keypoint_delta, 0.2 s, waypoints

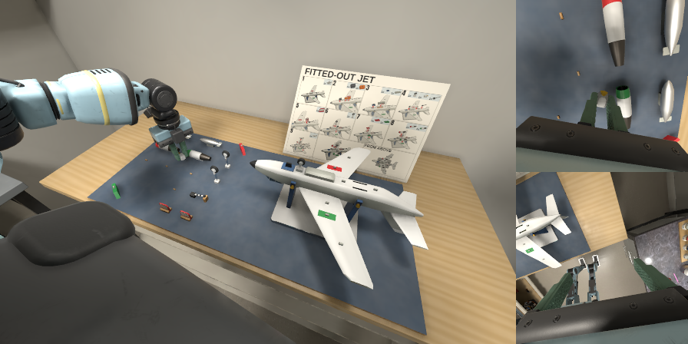R 410 129 37, 0 100 0, 88 0 -48, 110. L -262 443 504, 0 100 0, 71 0 70, 17. Base. Head 29 46. Camera 492, 0 72 69, 100 0 0

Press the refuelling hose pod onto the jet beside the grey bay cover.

R500500500 L530464487489500487511500513 B500500500 E500499
